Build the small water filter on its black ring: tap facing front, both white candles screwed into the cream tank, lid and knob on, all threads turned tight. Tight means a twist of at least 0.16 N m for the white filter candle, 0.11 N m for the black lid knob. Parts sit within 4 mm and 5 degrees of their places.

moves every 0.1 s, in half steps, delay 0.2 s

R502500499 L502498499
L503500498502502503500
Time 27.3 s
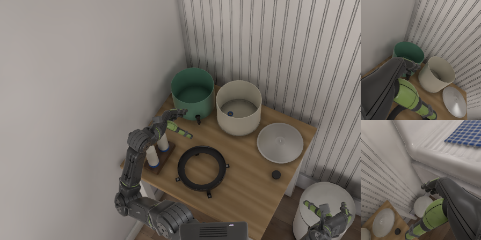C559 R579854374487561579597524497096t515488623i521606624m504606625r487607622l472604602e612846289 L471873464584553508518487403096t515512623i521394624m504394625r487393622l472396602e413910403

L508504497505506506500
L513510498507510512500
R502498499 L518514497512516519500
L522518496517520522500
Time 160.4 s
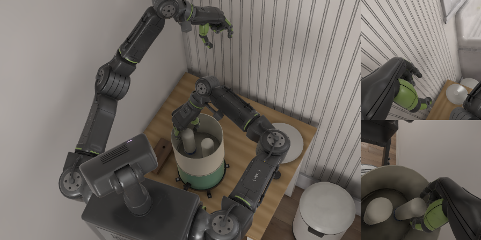C559 R472865450500600500412500453034t515513624i515580625m506544574r490540566l478539560e540821408 L505781484524596486409517461033t515486624i515420626m506457574r490460566l479461560e422787452

hold
Rt500505500i500495500
R498498497500504500500t500504500i500495500
R499498498500520500500t500504500i500495500
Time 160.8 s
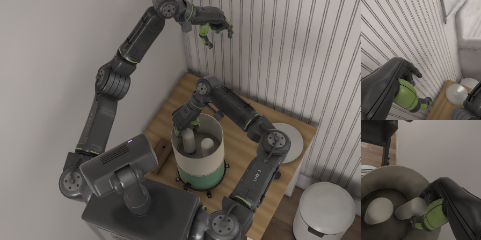C559 R472865450500600500411500454027t515518624i515576625m506544574r490540566l478539560e541821408 L505781484524596486409517461033t515486624i515420626m506457574r490460566l479461560e422787452

R500498497500538500500t500499500i500499500e530496480
R500498497502560499500t501508499i501492499m500500499r500500499l501500499
R500498497502578499500t502517497i502483496m500500497r500500497l501500497
R502498499500586500500t502523495i502477494e548476464
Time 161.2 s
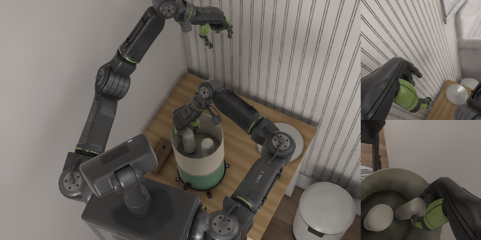C559 R472865450500600500404500472026t515518624i515574626m506544574r490540566l478539560e544821406 L505781484524596486409517462033t515486624i515420626m506457574r490460566l479461560e422787452

R500498500500586500500i502478494m500500497r500500497l501500497
R500498500500584500500t503523494i503476493m500500497r500500497l501500497
R499498498501580502500m500500497r500500497e518474484 Le504498499
R499498498501578502500m500500497r500500497l500500498e507492492 Le506500501
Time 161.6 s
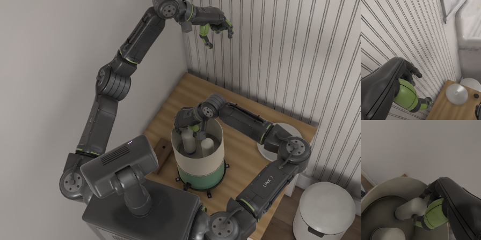C559 R472865450501600500406501534023t515521624i515573625m506544571r490540563l479539556e554816398 L505781483524596486409517461033t515486624i515420626m506457574r490460566l479461560e422788452

R499498498500580500500m500500497r500500497l500500498
R499498498500582500500
R499498498500586500500m500500497r500501497l500501498
R499498498500594500500
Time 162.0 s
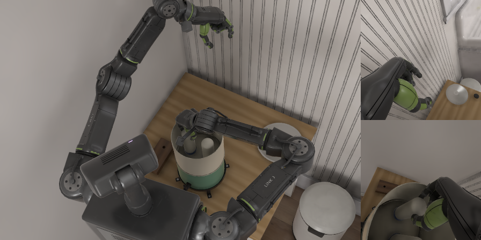C559 R472866450500600501447500585023t515521624i516573625m506544567r490540559l479539553e555812397 L505781484524596486409517461033t515486624i515420626m506457574r490460566l479461560e422788452

R500498500500600500500m500500497
R500498500500600500500
R500498500499600498500m500501498r499501499l500501499e420504553
R499498498499600498500e413480550
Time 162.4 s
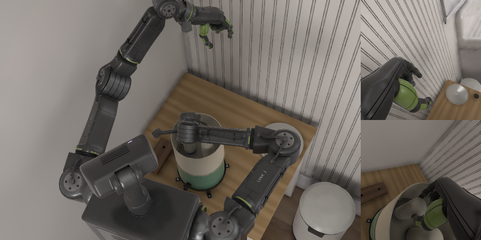C559 R472866450499600501506500600023t515521624i516573625m506544564r490540557l479540552e547814404 L505781484524596486409517461033t515486624i515420626m506457574r490460566l479461560e422788452

R499498498500600497500e412446543
R499498498500602497500t503523494r500502499l500501500e409430536
R500498500499598498500e424460525
R500496500500590500500
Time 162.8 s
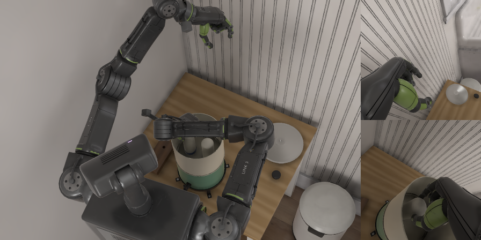C559 R472866450500600501572499569023t515521624i516573625m506545563r490541556l478541551e530810414 L505781484524596486409517462033t515486624i515420626m506457574r490460566l479461560e422788452

R500496500500574500500e458512511
R502498499500554500500e466498508
R500496497500532500500
R500496497
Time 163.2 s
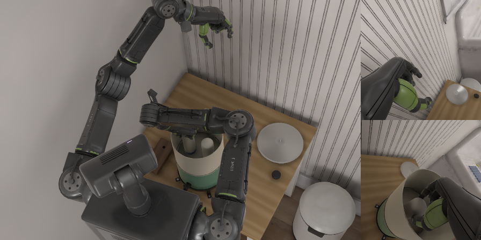C559 R472866450501600501599499516023t514521624i516573625m506545562r490543556l478542551e516807418 L505781484524596486409517462033t515486624i515420626m506457574r490460566l479461560e422788452

hold
Rt505523494i502477494
Rt505522494i502478494
Rt502511498i500489498
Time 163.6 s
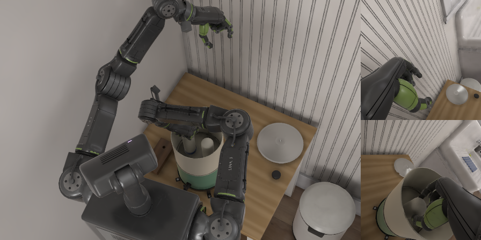C559 R472866450500600501600499507023t515521624i516573625m506545562r490543556l478542551e514806419 L505781484524596486409517461033t515486624i515420626m506457574r490460566l479461560e422788452

R499494498t499500500i501500500
R499494498500490500500t499497500i501502500
R500492497500472500500t499496500i501504500e512482496
R500492497500448500500t500493500i500505500m500499503r500499502l500499502e522476493
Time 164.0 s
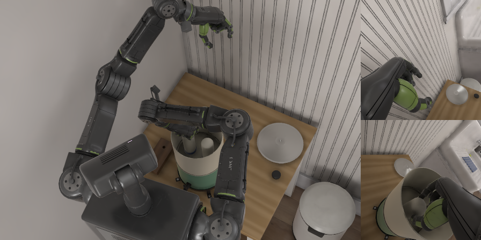C559 R472865450500600501600499509026t515519624i516575626m506545562r490543556l478542551e514806418 L505781484524596486409517461033t515486624i515420626m506457574r490460566l479461560e422788452

R500494497500428500500t500495500i499505500m500499506r500499504l501498503e542488489
R502496496500414500500i499502500r500497505l501498506e560498483
R502496496500406500500m500500506r500499506l500500504
R502494499500402500500m500500506l500500503
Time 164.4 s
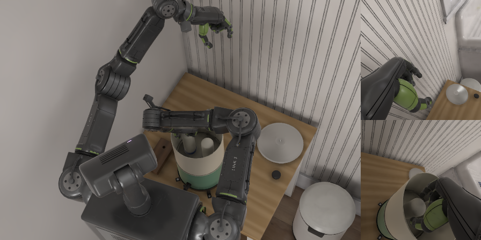C559 R472864450500600501587499549033t515514624i516580626m506544567r490542559l478540553e519803417 L505781484525596486409518461033t515486624i515420626m506457574r490460566l479461560e422788452

R500496497498400501500m500500505r500501503l500500502
R500496497498400501500t500501500r500500502e585490454
R500498497500400500500r500500502
R500498497501400502500m500500501l501500501e573498448
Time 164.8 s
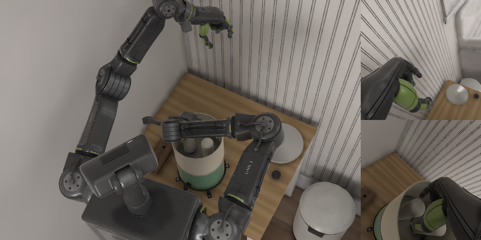C559 R472864450500600500532500595034t515513624i515580626m506544573r490541564l478540558e535801411 L505781484525596486409517461033t515486624i515420626m506457574r490460566l479461560e422788452

R500500497500402503500
R500498497498408501500r500499501
R499500498498420501500l500499501
R498500501501428502500
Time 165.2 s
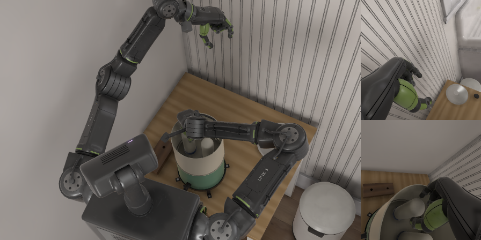C559 R472864450501600500459500591033t515514624i515580626m506544574r490541565l479540559e551799400 L505781484524596486409517461033t515486624i515420626m506457574r490460566l479461560e422788452

R498500501501432502500
R500500500500432500500
R499500498500432500500e500568507
R498500497500422500500e486604518
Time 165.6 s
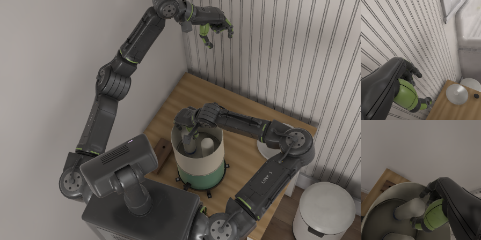C559 R472864450501600500418500558033t515514624i515580626m506544574r490540566l479539560e555800397 L505781484524596486409517461033t515486624i515420626m506457574r490460566l479461560e422788452

R499504496500412500500e469596526
R500502497500408500500
R497502500500412500500
R496502498500428500500
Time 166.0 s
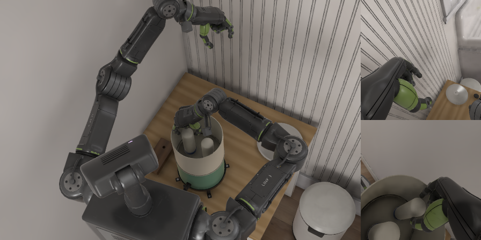C559 R472865450500600500400500502033t515514624i515580626m506544574r490540566l479539560e552817400 L506781483524596486409517462033t515486624i515420626m506457574r490460566l479461560e422788452

R498500497501448502500
R500500497500470500500
hold
hold
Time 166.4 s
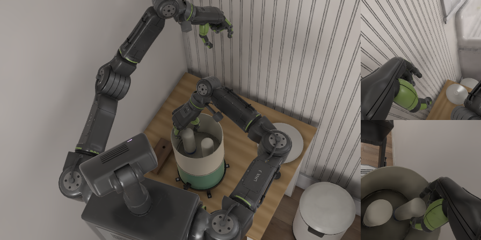C559 R472865450500600500411500454033t515514624i515580626m506544574r490540566l479539560e540821408 L505781484524596486409517461033t515486624i515420626m506457574r490460566l479461560e422788452

hold
Rt500502500i500498500
R499498498502502499500t500505500i500495500
hold
R500498497500504500500t500504500i500495500
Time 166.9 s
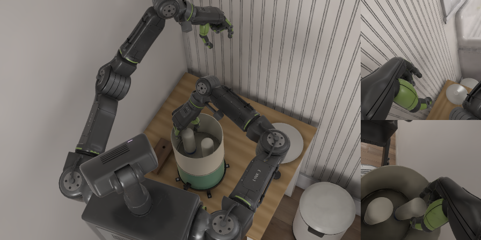C559 R472866450500600500411500454032t515515624i515579626m506544574r490540566l479539560e540821408 L505781484524596486409517461033t515486624i515420626m506457574r490460566l479461560e422788452

R500498497500518500500t500504500i500495500e516494491
R500500497500536500500i500499500
R500498497502560499500t501504499i500495499
R500498497502580499500t502512498i501486497m500500497r500501498l500501498
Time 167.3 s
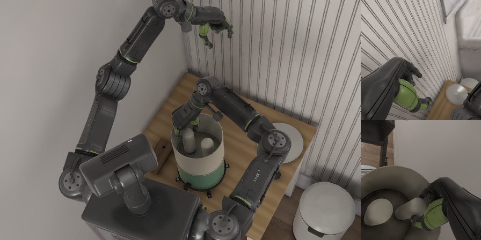C559 R472866450500600500409500459026t515519624i516574626m506544574r490540566l479539560e542821407 L505781484524596486409517461033t515486624i515420626m506457574r490460566l479461560e422788452

R500500497501586502500t502520495i502478494r500500497l501500497e552482459
R500498497501588502500t503522495i503477494m500500497r500500497l501501497
R500498497500584500500t503522495i503476494m500500497r500500497l501501497
R499498498500580500500m500500497r500500497
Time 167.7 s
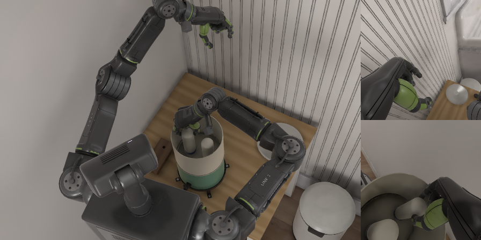C559 R472866450501600501401501511023t514520624i515573625m506544572r490540565l479539558e552818400 L505781484524596486409517462033t515486624i515420626m506457574r490460566l479461560e422788452

R498498497500578500500m500500497r500500497l500500498e506488495 Le505498496
R499498498500578500500m500500497r500500497l500500498
R499498498500580500500
R499500498500586497500m500500497r500501497l500501498
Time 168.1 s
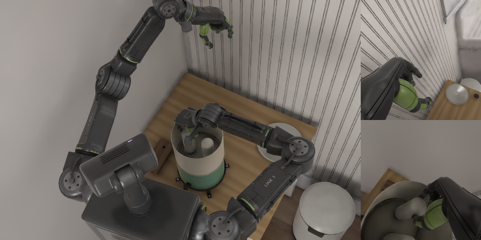C559 R472866450500600500425500566023t514521624i516573625m506544569r490540561l479540555e556813396 L505781484524596486409517461033t515486624i515420626m506457574r490460566l479461560e422788452

R498500497500594497500
R499498498500598500500m500500497l500501498
R499498498500600500500m500501498r500501498e431506552
R499498498500602500500
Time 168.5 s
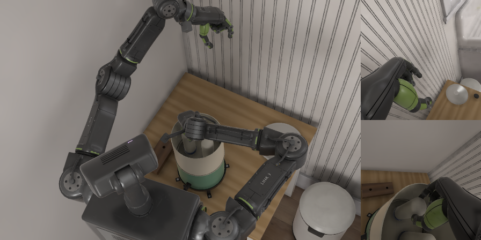C559 R472866450500600501488500599023t514521624i516573626m506544565r490541558l479541552e547815404 L505781484524596486409517461033t515486624i515420626m506457574r490460566l479461560e422787452

R498498497499602498500e413484550
R498498497499600498500t504523494m500501499r499502499e412446543
R499498498499600498500e409432536
R499498498499596498500e422466526
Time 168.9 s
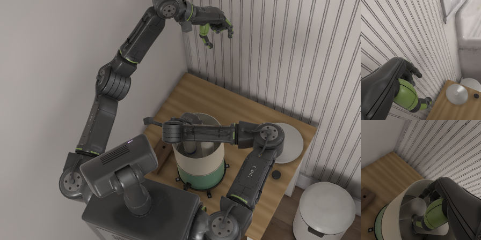C559 R472866450499600501551500586023t514521624i516573626m506545563r490542556l478541551e534814412 L505781484524596486409517461033t515486624i515420626m506457574r490460566l479461560e422788452

R499498498499590498500
R500498497499574498500e454506512
R500498497500554500500e468492507
R500498497500534500500
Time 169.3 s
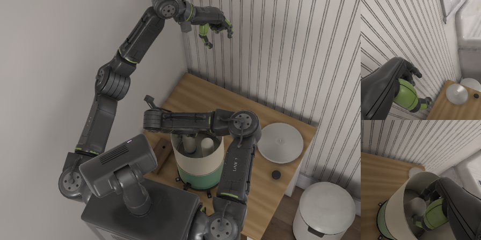C559 R472866450500600501596499526024t515521624i516573626m506545563r490543556l478542551e516807418 L505781484525596486409517462033t515486624i515420626m506457574r490460566l479461560e422788452

hold
hold
Rt504521495i502478494
R499496498t502510498i501489498
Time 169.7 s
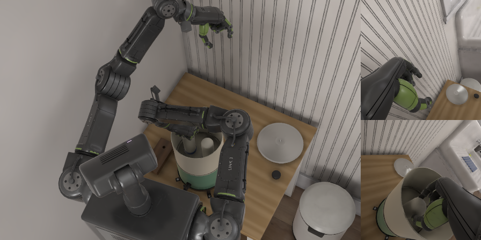C559 R472866450501600501600499506024t515521624i516573626m506545563r490543556l478542551e514806419 L505781484525596486409517461033t515486624i515420626m506457574r490460566l479461560e422787452

R500494500498496501500t499500500i500501500
R500494500500482500500t499498500i500502500
R500492500500464500500t500496500i501504500
R500494497500440500500t500494500i500506500m500499503r500498502l500499502
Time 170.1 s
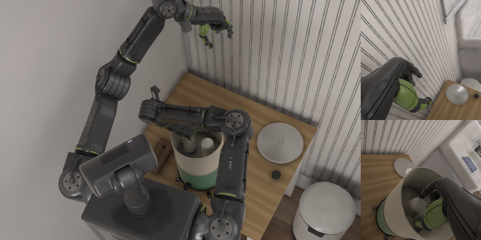C559 R472866450500600500600500507025t515520624i516574626m506545563r490543556l478542551e514806419 L505781484524596486409517461033t515486624i515420626m506457574r490460566l479461560e422788452

R500494497500420500500m500498507r500499504l501497503e548492487
R502494496500410500500t500497500i499503500m500498507r500498507l501498505
R502496496500404500500i499500500m500499507l500499503
R500496497500400500500m500500505r500500504l500500502
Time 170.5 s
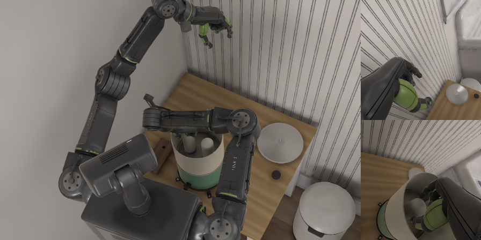C559 R472865451501600500584499555033t515514624i516580626m506544567r490542559l478539553e524803416 L505781484525596486409517461033t515486624i515420626m506457574r490460566l479461560e422788452

R500496497498400501500r500500502l500500502e583484458
R500496497498402501500m500500502r500500502
R500496497501402502500r500500502e580494447
R500498497501400502500r500500502l501500502
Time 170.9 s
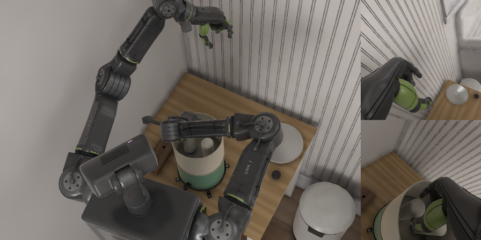C559 R472864451501600500533500594033t515513624i515580626m506543573r490541563l478539556e537800410 L505781484525596486409517461033t515486624i515420626m506457574r490460566l479461560e422788452

R500498497498402501500
R499500498498414501500r500499501
R500500500500424503500l500500501
R500500500500430503500
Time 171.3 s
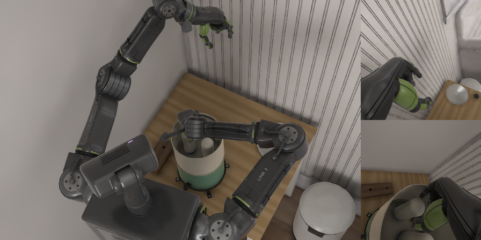C559 R472864450501600500453500589033t515513624i515580626m506543574r490541566l479539559e553800398 L505781484524596486409517461033t515486624i515420626m506457574r490460566l479461560e422788452

R498500501501432502500
R498500501500432500500e500548507
R497500500500430500500e496586511
R498502497500418500500e477598522
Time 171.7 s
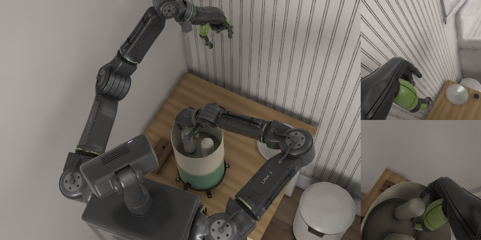C559 R472864450500600500419500559033t515513624i515580626m506543574r490540566l479539560e555801397 L505781484524596486409517461033t515486624i515420626m506457574r490460566l479461560e422788452

R499504496500410500500
R499500498501410502500
R498500497501416502500
R498502497502436499500
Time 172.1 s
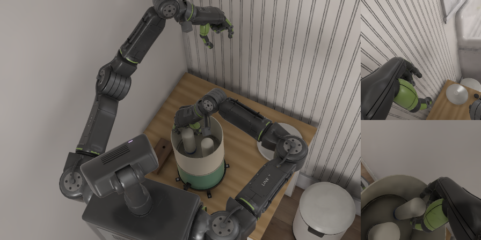C559 R472865451500600500400500495033t515513624i515580626m506543574r490540566l479539560e548819403 L506781484524596486409517461033t515486624i515420626m506457574r490460566l479461560e422788452

R499502498502458499500
R499500498500478500500
hold
hold
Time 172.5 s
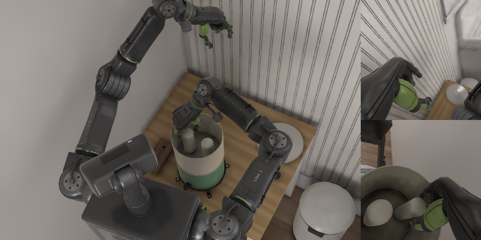C559 R472866451500600501410500457033t515513624i515580626m506543574r490540566l479539560e541821408 L505781484524596486409517461033t515486624i515420626m506457574r490460566l479461560e422788452

hold
R500498497502502499500t500505500i500495500
R502498496
Rt500505500i500494500
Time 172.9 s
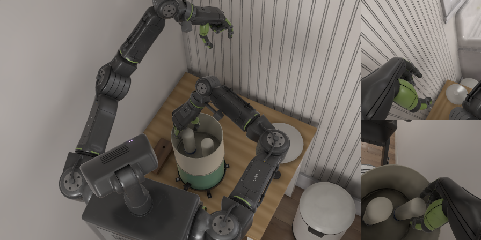C559 R472866450500600500411500454033t515513624i515580626m506543574r490540566l479539560e540821408 L505781484524596486409517461033t515486624i515420626m506457574r490460566l479461560e422788452

R500498497500504500500t500504500i500494500
R499498498500520500500t500504500i500498499
R500498497500538500500t500504500
R500498497500560500500t501507499i501490498r500500499l500500499e544492469
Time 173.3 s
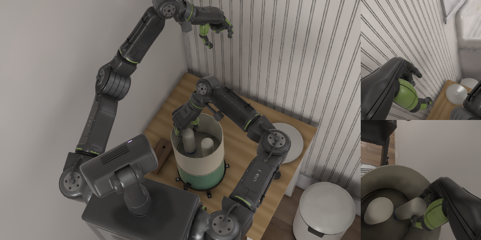C559 R472866450500600501410500457025t515519624i515574626m506543574r490540566l479539560e542821407 L505781484524596486409517461033t515486624i515420626m506457574r490460566l479461560e422788452

R500498497500578500500t502515497i502481496m500500497r500500497l501500497
R500498497502586499500t503522495i503474494
R500498497500586500500m500500497r500500497l501501497
R500498497500584500500t503521495m500500497r500500497l501501497
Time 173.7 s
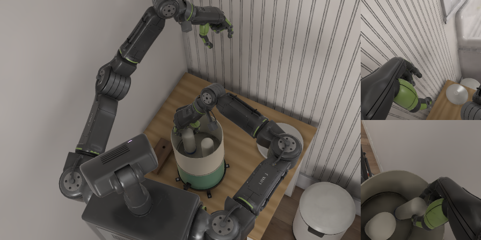C559 R472866450501600500400501496023t514520624i515574625m506543573r490540565l478539559e549819402 L505781484524596486409517461033t515486624i515420626m506457574r490460566l479461560e422788452

R500498497500580500500m500500497
R500500497502578499500m500500497r500500497l500500498
R500500497502578499500m500500497r500500497l500500498
R499498496500580500500
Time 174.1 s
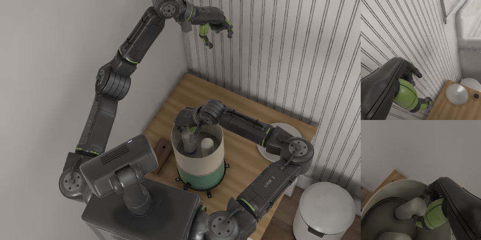C559 R472866450500600500416500555023t514521624i515573625m507543569r490540561l479540555e556813396 L505781484524596486409517461033t515486624i515420626m506457574r490460566l479461560e422788452

R499498496499584498500m500500497r500501497l500501498
R500500497500592497500
R500500497500600497500
R499498498500602497500m500501498r500501499l500501499
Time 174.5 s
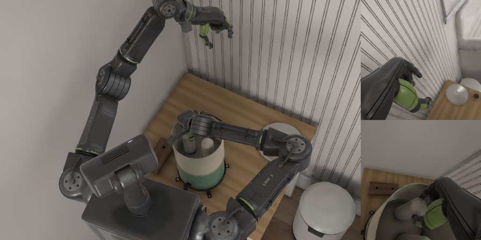C559 R472866450500600500469500595023t514521624i515573625m507543565r490540558l479540552e551813401 L505781484524596486409517461033t515486624i515420626m506457574r490460566l479461560e422788452

R499498498500600497500
R498498497499600498500e414490549
R498498497499600498500t502522494m500501499r499502499e414448542
R499498496500600497500e414428535
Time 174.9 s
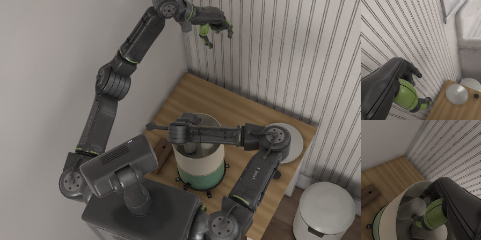C559 R472866450500600501534499594023t515520624i515572625m507544563r490541557l478541551e539816409 L505781484524596486409517461033t515486624i515420626m506457574r490460566l479461560e422788452

R499498496500596497500e422460526
R498498497499590498500
R498498497500574500500e458512511
R500498497500552500500e472498506
